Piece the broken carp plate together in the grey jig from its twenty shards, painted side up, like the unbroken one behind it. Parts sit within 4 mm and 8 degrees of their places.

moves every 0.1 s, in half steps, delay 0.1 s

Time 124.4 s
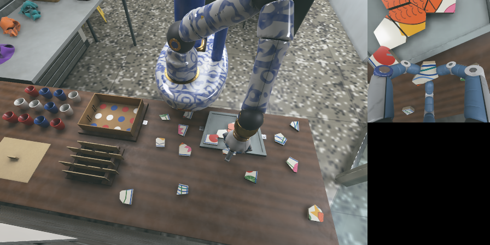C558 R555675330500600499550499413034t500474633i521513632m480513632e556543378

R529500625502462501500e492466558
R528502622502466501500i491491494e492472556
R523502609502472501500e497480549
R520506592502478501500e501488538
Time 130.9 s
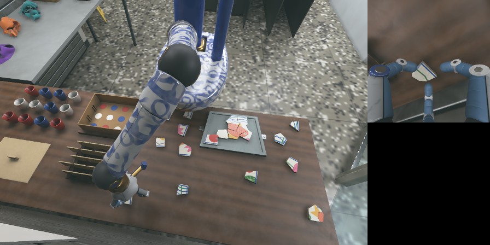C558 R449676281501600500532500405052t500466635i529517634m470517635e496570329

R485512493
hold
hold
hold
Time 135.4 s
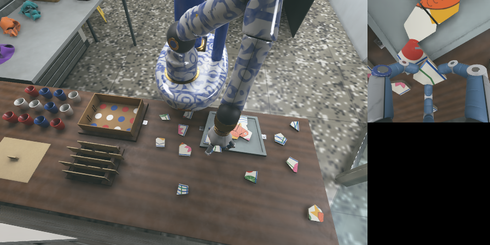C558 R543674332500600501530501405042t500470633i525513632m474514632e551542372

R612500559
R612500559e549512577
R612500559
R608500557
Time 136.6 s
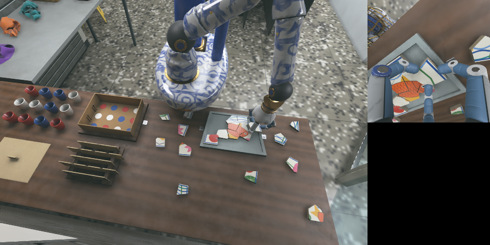C558 R586677355500600502531502405042t500471633i525514632m474515632e568549399

hold
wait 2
R498502499500502500500
R497506501501502498500
R497510501501502498500
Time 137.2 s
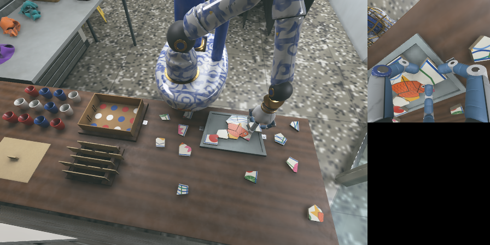C558 R585677355500600502530502405042t500471633i525514632m474515632e568549398

R497510501
R499508502
R497504501e505506504
R496502498
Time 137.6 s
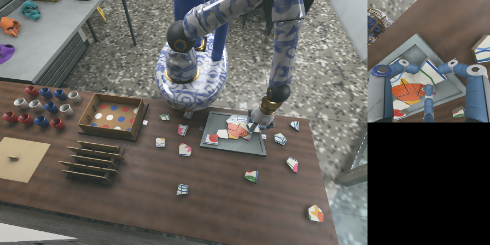C558 R585679355501600502529502404042t500471633i525514632m474515632e568550398

hold
R498500499
hold
hold
Rt500505498i492497496m508496497
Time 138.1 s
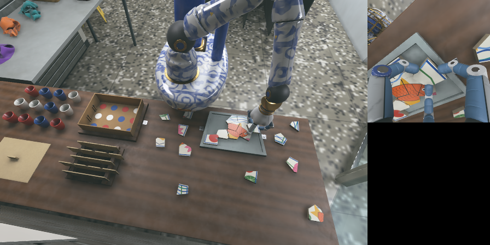C558 R585680355501600502529502404042t500471633i525514632m474515632e568551398

Rt500501500i498499500m502499500
Rt500499500i501500500m499500500
Rt500498500i501501500m499501500
Rt500498500i502501500m499501500
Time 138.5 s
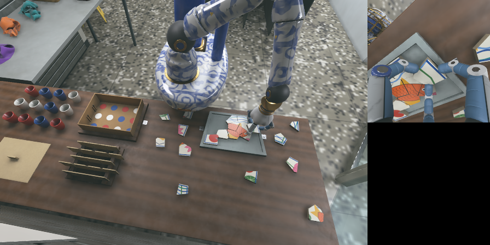C558 R585680355501600502529502404045t500469633i526514633m473515633e568551398

Rt500497500i502501500m498501501
Rt500497501i503502502
Rt500498501
Rm499501501
Rt500500501
hold
R500498500
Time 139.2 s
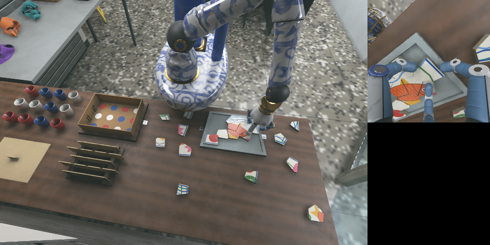C558 R585679355501600502529502404051t500466635i529516634m471517635e568551398

hold
hold
Ri500501500
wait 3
R500492500t500503498
R496486498500502500500t500504498i496497498m504497498
R483484488500504500500t500502498i498499498m502499498
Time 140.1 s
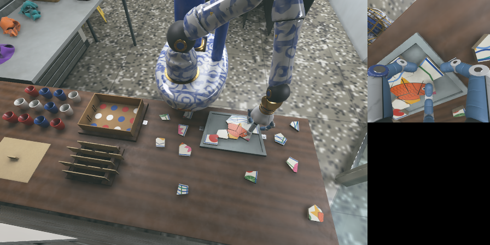C558 R585678355501600502529502404049t500468633i528517634m471517635e568549398

R468486474500508500500t500501500i497498499m504498499
R445490456500514500500t500505498i492495496m508495496
R426494440500520500500t500500501i499499499m501499499
R412496427500526500500t500499500i501501500m498501500
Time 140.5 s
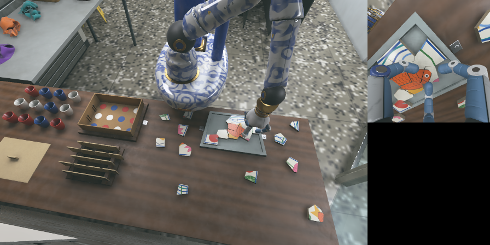C558 R574676347501600502520502402037t500472632i522513631m478513631e564547391

R403498423499530502500e480502436
R400500420499532502500t500499500e480508436
R404500421497534501500e479510436
R402500421497536501500i501500500e475512434
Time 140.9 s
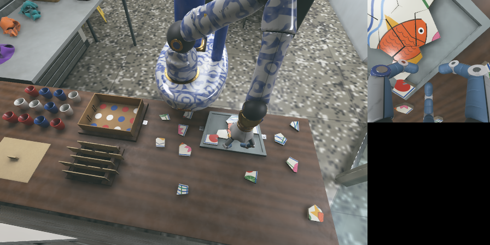C558 R554676330501600501497501400045t500469633i526515632m474515633e559548377

R402498421499536502500
R404500421499536502500
R404500421499536502500
R403500423497536501500
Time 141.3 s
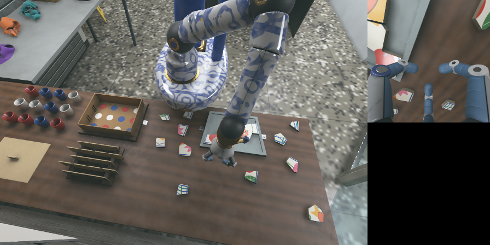C558 R533676313501600501471501404045t500469633i526515632m473515633e553552362

R404498421497534501500e468534435
R402500421497532501500e465540436
R406504422499528502500e461542436
R415506431499524502500e458540442
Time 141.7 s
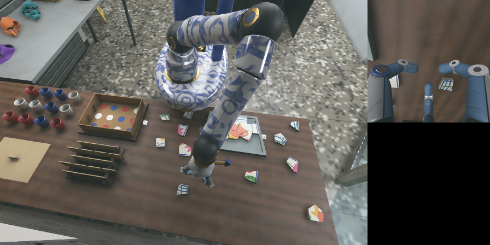C558 R513676297500600501449501414045t500469633i526515632m473515633e545560348

R431508445497518501500e464536453
R452514461497512501500
R473518477498506499500
R489512491500502500500
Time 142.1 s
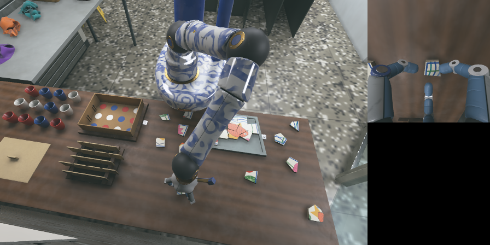C558 R502679288500600500441500419045t500469633i526515632m473515633e539566341

hold
R500498500
hold
hold
R501512498
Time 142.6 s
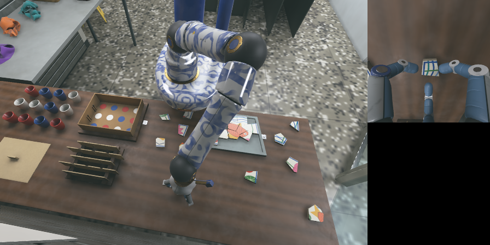C558 R501679287500600500441500419045t500469633i526515632m473515633e539567340

R501524498
R501528498
R500522500
R500512500
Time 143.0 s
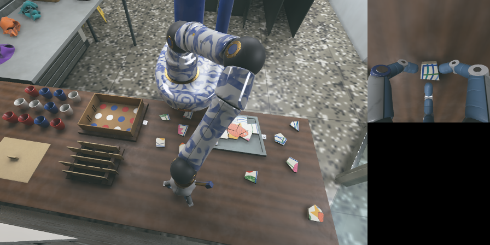C558 R502684287500600500441500419045t500469633i526515632m473515633e538570338

R500504500
hold
hold
Rt500504500i496498500m504498500
Rt500510500
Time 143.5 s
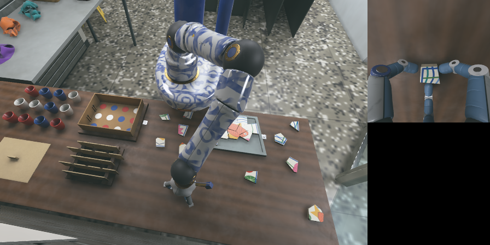C558 R502685287500600500441500419042t500471633i525514632m475514633e538570338

Rt500506500i496498500m504498500
Rt500505500i496498500m504497500
Rt500500498i497498498m504498498
Rt500504496i492495495m509495495
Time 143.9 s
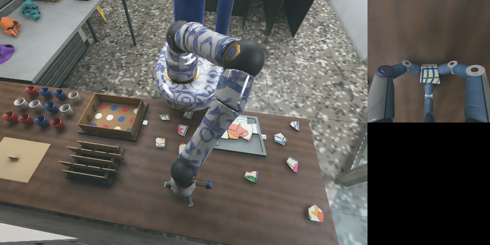C558 R502685287500600500441500419037t500475633i523514633m477513633e538570338

Rt500508494i487492491m513492491
Rt500510495i487492492m513492492
Rm512494493
Rm511494494
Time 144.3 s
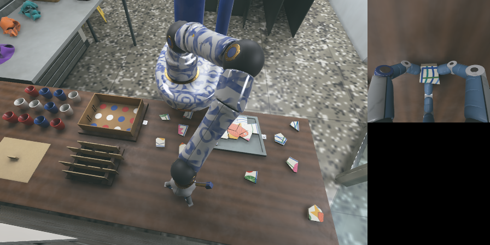C558 R502685287500600500441500419035t500475633i523513632m479512631e538570338

hold
hold
R505480504
R512462512
R534454533
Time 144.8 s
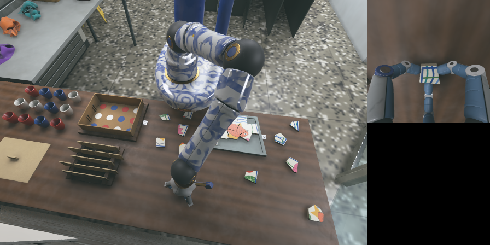C558 R502682288500600500441500419035t500475633i523513632m478512631e539567340

R559460555e543450555
R577472572500498500500e553452568
R586484583e551456571
R590492587501498498500e548462574
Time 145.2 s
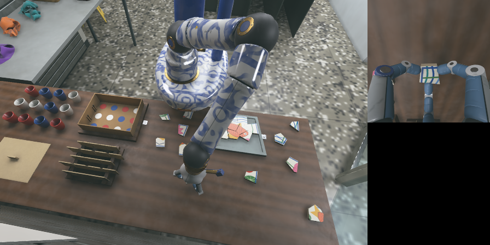C558 R515675300500600499441500419035t500475633i523513632m479512631e548557353

R588496586
R588500586t500510494i487491492
R590500587503498499500
R591500585
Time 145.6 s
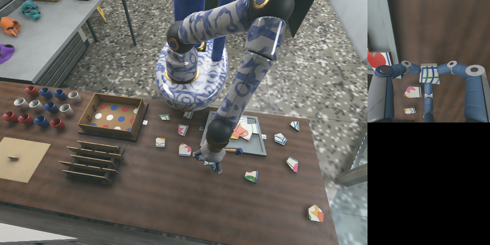C558 R534675318501600499442500419035t500475633i523513632m479512631e556550369

R591500585501498498500e532482580
R589500584501496498500e529486581
R590500587e527488582
R588500586501498498500e521492580
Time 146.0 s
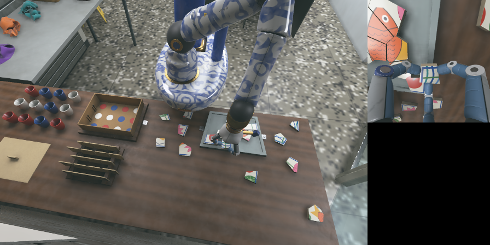C558 R553675336501600500444501417035t500475633i523513632m479512631e563547386

R589500584e518496581
R589500584501498498500e514500581
R588502582i487490492m510494495e511504577
R579504573501498498500e511508568
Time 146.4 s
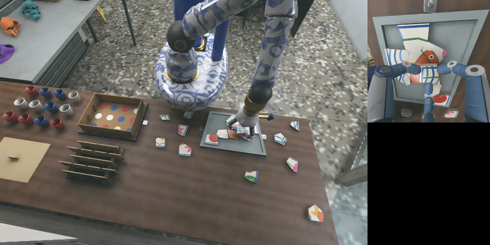C558 R574675356502600500445501417035t500475633i523513632m479512631e566547404

R564506562
R546508545
R530512527
R515508511
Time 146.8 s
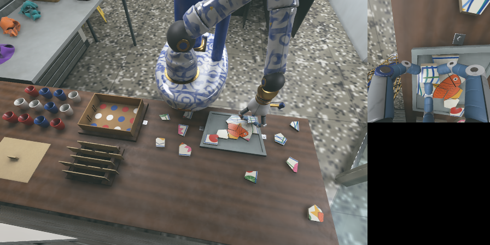C558 R585677366502600501445502416035t500475633i523513632m479512631e568549412

hold
hold
hold
Ri487489491
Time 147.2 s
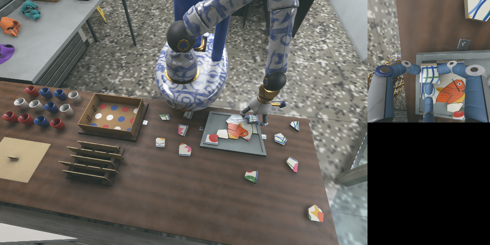C558 R585677367502600501445502416035t500475633i523513632m479512631e568550412

hold
hold
R499502502
R499506502501500498500
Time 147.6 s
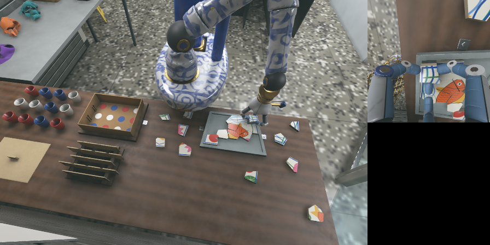C558 R585678367502600501445502416035t500474633i523513632m479512631e568550412

R497510501m509495496
R498510499
R498508499
R498506499
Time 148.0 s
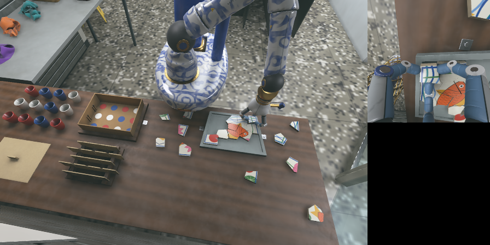C558 R585680367503600501445503416035t500474633i523513632m479512632e569550411

R496502498
hold
hold
R501500498
hold
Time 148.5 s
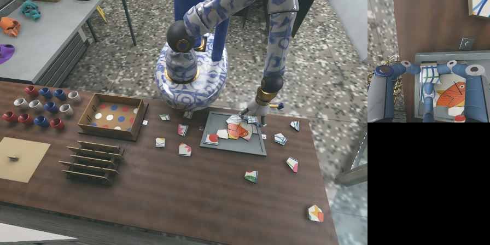C558 R585680366503600501445503416035t500474633i523513632m479512632e569551410

Rt500507496i492493495m505497498
Rt500501499i498499499m501499499
Rt500499500i501500500m499500500
Rt500498500i501501500m499501500
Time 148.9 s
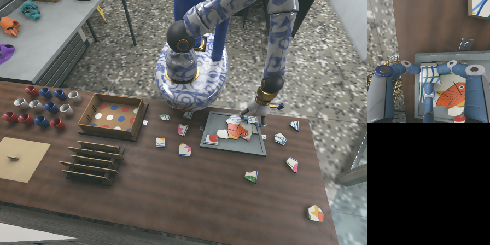C558 R585680366503600501445503416036t500474633i524513632m478512632e569551410

Rt500497500i502501500m499501500
Rt500497500i502502500m498502500
Rt500497500m496502500
hold
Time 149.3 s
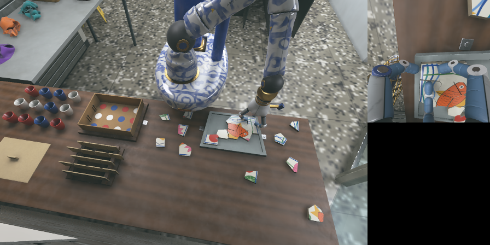C558 R585680366503600501445503416043t500470633i526515633m476514632e569551410

hold
hold
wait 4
R500488500t500496503i504503504m496503504
R499478502t500496502
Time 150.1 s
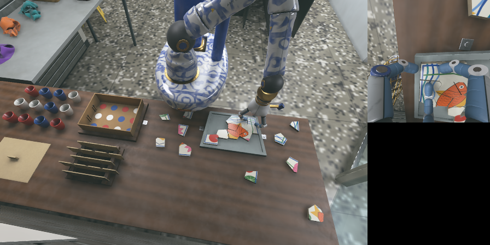C558 R585679366503600501445503416046t500469633i527515633m473515633e569550410

R499474502
R500478500t500499500
hold
R500496500
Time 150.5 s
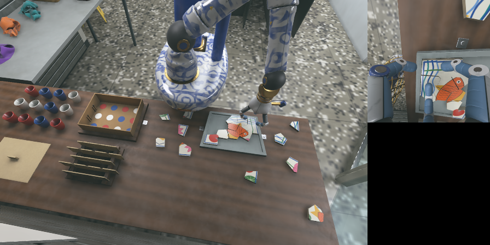C558 R585675366503600501445503416053t500466635i530518636m470518636e567547412

Rt500500501
Rt500499501
Rt500499501
B500504500
B500511500
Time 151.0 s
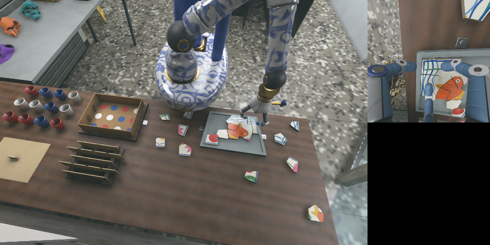C558 R585675366503600501445503416054t500465636i530518636m470518636e567547412

B501520500
B501528500
B501534500
R500500500 B501538500
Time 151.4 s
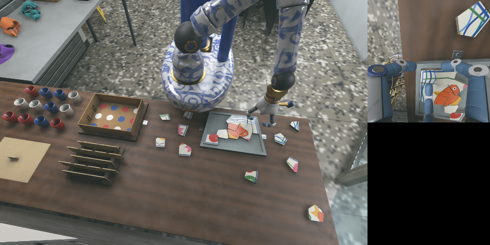C558 R598675364503600501445503416054t500465636i530518636m470518636e577547410

B501541500
B501543500
B501543500
B501540500
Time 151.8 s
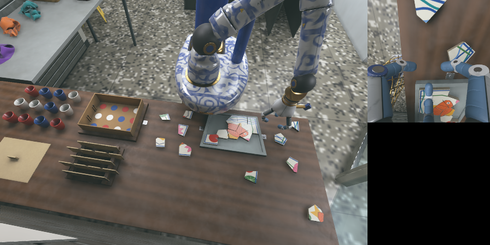C558 R613675361503600501445503416054t500465636i530518636m470518636e595547407

B501536500
B501531500
B501525500
B500517500
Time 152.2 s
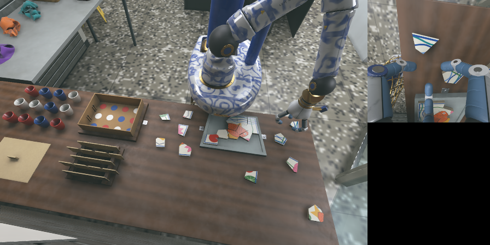C558 R627675359503600501445503416054t500465636i530518636m470518636e608547404

B500508500
hold
hold
hold
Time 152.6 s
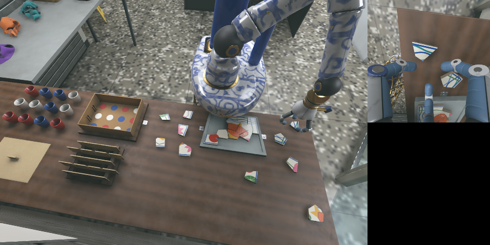C558 R628675358503600501445503416054t500465636i530518636m470518636e610547404

hold
R498500479500504500500
R496500454500508500500
R496500426500512500500
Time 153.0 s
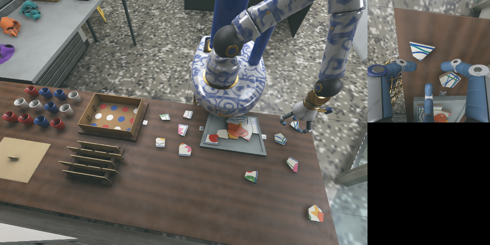C558 R628675352503600501442503418054t500465636i530518636m470518636e611548401

R496500406500518500500
R496498388499524502500e522538442
R495498379499526502500e522544437
R496500378497528501500e518548431
